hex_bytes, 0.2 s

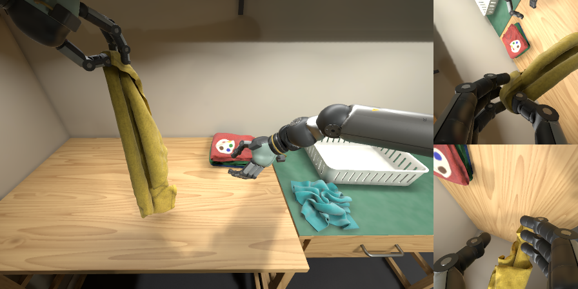R 65 416 462, -66 70 27, 7 42 -91, 43, tips 0 -31 145, 23 30 147, 0 30 147, -23 30 147. L -199 77 400, 42 66 63, -55 73 -40, 0, tips 0 4 142, 23 -3 144, 0 -12 147, -23 -3 144. Base. Head 2 36. Camera 623, 0 59 81, 100 0 0

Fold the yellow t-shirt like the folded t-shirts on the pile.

800800800800800800A7280080080080080080080080080080080080080C80C7F480E8768F6FFF800800800800800800800800800800800800800800800800800
